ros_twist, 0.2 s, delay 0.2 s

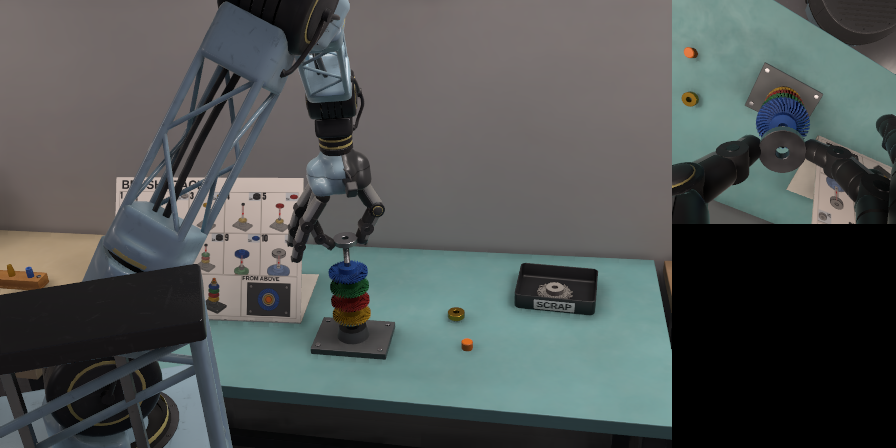R 522 -387 239, 0 0 -100, -2 100 0, 37, tips 0 -33 176, 30 96 176, 0 28 177, -30 94 176. Camera -808 -192 975, 88 -12 -47, -18 -98 -8

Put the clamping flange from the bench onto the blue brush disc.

twist: {linear: {x: 0.000, y: -0.001, z: -0.021}, angular: {x: 0.00, y: 0.00, z: 0.00}}
gripper: {position: 0.022}
thumb: {thumb_x: 0.000, thumb_y: 0.000, thumb_z: 0.000}
index: {index_x: 0.000, index_y: 0.000, index_z: 0.000}
middle: {middle_x: 0.000, middle_y: 0.000, middle_z: 0.000}
ring: {ring_x: 0.000, ring_y: 0.000, ring_z: 0.000}
